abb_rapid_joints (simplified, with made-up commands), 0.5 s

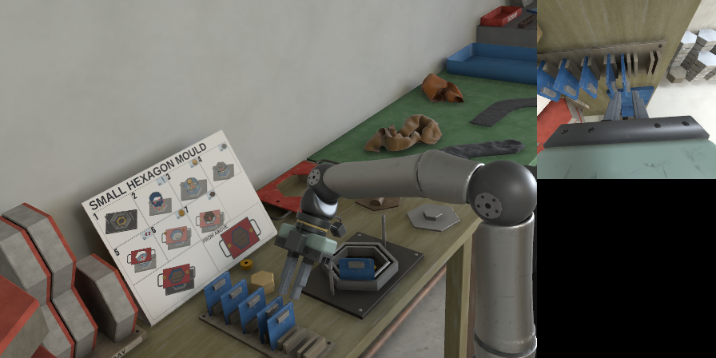R joints 81 -3 -13 113 40 77 -105, 157 -368 913, 64 0 -77, 0 100 0, 20. Torso joints 238. Base. Camera 844 287 1660, -63 -62 -46, -65 75 -11
MoveAbsJ [80.9,-3.3,-12.5,112.9,40.3,76.8,-105.0], v10, fine, tool0;
g_MoveTo 19.6;
Set_torso [238.2];
Set_base [0.0,0.0,0.0];

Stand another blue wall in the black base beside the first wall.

MoveAbsJ [79.9,-3.2,-11.8,115.0,41.1,73.7,-104.9], v20, fine, tool0;
Set_base [-0.1,0.0,0.0];
